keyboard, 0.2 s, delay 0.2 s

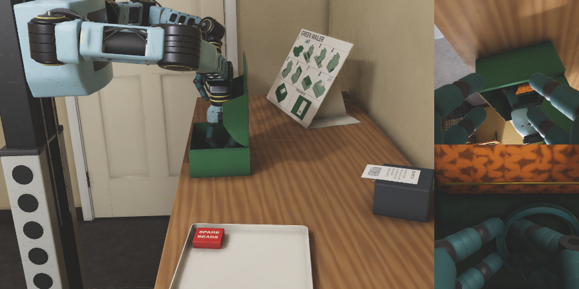R -6 515 1377, 0 100 0, -100 0 1, 4, tips 19 -10 130, 19 10 130, -19 10 131, -19 -11 130. L -30 393 1540, 0 82 -58, 96 -15 -22, 40, tips 19 28 131, 19 -28 131, -19 -28 131, -19 28 131. Base. Camera 534, -2 34 94, 100 5 0

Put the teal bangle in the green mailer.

R> z19 thumb 0 -10 0 index 0 10 0 middle 0 10 1 ring 0 -10 0
